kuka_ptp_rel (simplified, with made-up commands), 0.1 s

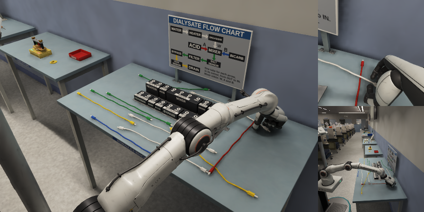R joints -5 66 38 -4 44 -3, 943 137 2, 1 21 -98, 100 -6 0, 9, tips 25 45 155, 25 88 157, 9 61 106, -14 57 93, -30 56 84. Torso joints 455. Base. Camera 14 -415 836, 43 69 -57, 83 -56 -5

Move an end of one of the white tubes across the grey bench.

PTP_REL {A1 0.08, A2 -0.04, A3 0.21, A4 0.16, A5 -0.19, A6 -0.10}
